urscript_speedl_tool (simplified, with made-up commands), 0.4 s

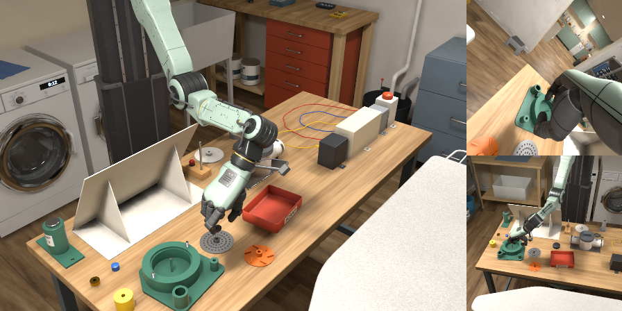R -35 798 943, -12 99 8, -66 -2 -75, 18, tips 22 30 129, 23 82 130, 8 52 90, -13 48 80. Base. Camera 1819, -1 53 85, 100 1 0

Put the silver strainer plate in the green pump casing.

speedl(in_tool([0.019, -0.056, 0.037, -0.01, 0.05, 0.73]), a=5)
rq_move(216)
set_thumb([0.000, 0.000, 0.000])
set_index([0.000, 0.000, 0.000])
set_middle([0.000, 0.000, 0.000])
set_ring([0.000, 0.000, 0.000])
set_base([0.000, 0.000, 0.000])
